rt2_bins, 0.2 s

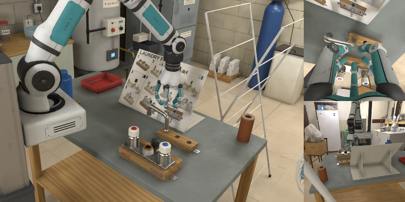R 559 -78 1024, -1 -1 -100, -40 -92 1, 43, tips 0 -30 147, 28 -10 146, 17 24 147, -18 23 147, -28 -9 147. Base. Camera -242 -914 1609, 58 68 -45, 78 -62 6

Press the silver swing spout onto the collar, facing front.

0 129 129 118 129 128 129 186 128 128 128 128 128 128 128 128 128 129 128 127 128 128 128 128 128 128
